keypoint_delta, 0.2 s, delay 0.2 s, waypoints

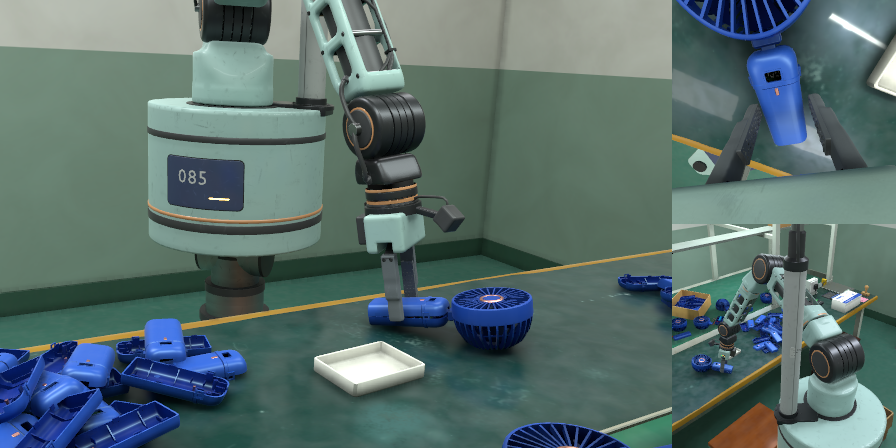R 101 304 857, 17 98 -7, -40 1 -92, 50. Camera 1077, 1 22 97, 100 -5 0

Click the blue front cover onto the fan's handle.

R494489506483501463516501537
